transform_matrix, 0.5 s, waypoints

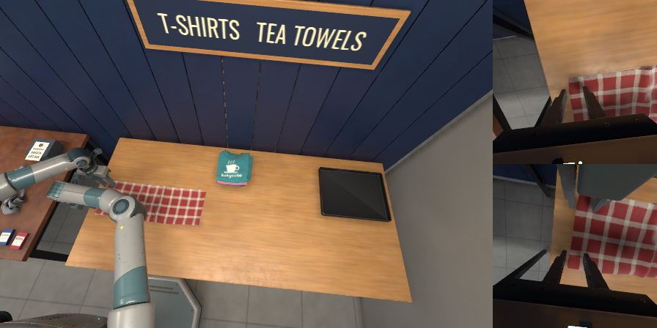R 551 243 827, 7 -4 -100, 0 -100 4, 42. L 674 240 826, -7 -4 -100, 0 -100 4, 41. Base. Camera 278 -496 1970, 47 2 -88, 10 -99 4
right matrix: 0.998 -0.004 0.066 0.551 -0.002 -0.999 -0.039 0.243 0.066 0.038 -0.997 0.827; gripper: 0.042
left matrix: 0.997 0.005 -0.071 0.674 0.002 -0.999 -0.036 0.240 -0.071 0.036 -0.997 0.826; gripper: 0.041
base: 0.000 0.000 0.000

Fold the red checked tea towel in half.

right matrix: 0.998 -0.004 0.065 0.551 -0.002 -0.999 -0.039 0.238 0.065 0.039 -0.997 0.812
left matrix: 0.998 0.005 -0.070 0.675 0.003 -0.999 -0.036 0.241 -0.070 0.036 -0.997 0.812
